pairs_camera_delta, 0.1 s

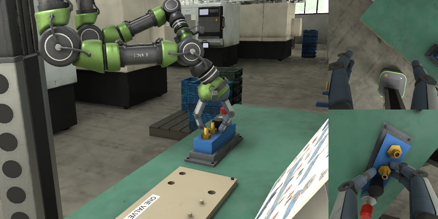R 146 54 994, 3 97 26, -100 3 2, 30, tips 0 -24 145, 12 23 146, -12 23 146. L 127 -184 1343, 40 86 31, 9 30 -95, 126, tips 0 75 145, 12 -74 147, -12 -74 147. Base. Camera 397, -3 -96 -26

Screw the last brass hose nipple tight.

R: position x=-1 y=+0 z=+0 rotation rx=+0.0 ry=+0.0 rz=+0.1 grip=-3 thumb thumb_x=+0 thumb_y=+3 thumb_z=+1 index index_x=+0 index_y=-3 index_z=+1 middle middle_x=+0 middle_y=-3 middle_z=+1 | L: position x=+0 y=+0 z=+0 | base forward=+0 left=+0 turn_left=+0.0
